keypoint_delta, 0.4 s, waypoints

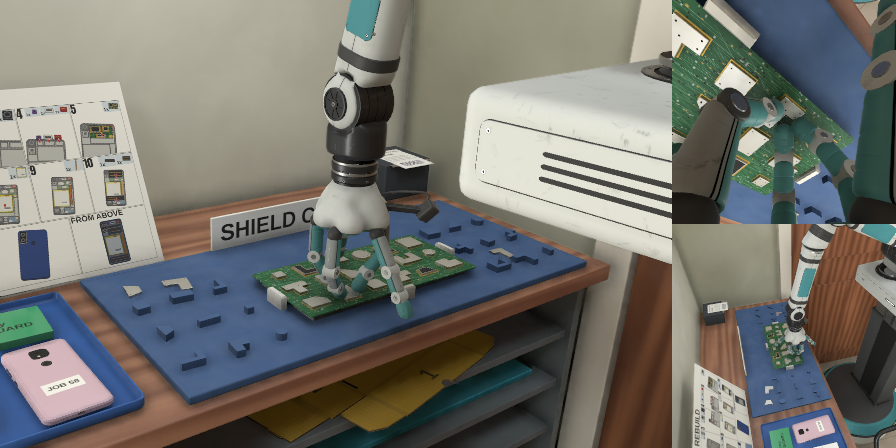R 37 433 903, 0 100 0, -90 0 -43, 12, tips 0 -14 145, 99 -32 141, 7 14 146, -7 10 144, -100 -33 140. Base. Camera 474, 2 36 93, 100 -5 0

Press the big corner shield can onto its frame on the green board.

R498477500527500513472500487t500484502i510497492m510509501r490514503l487496489 B500500500
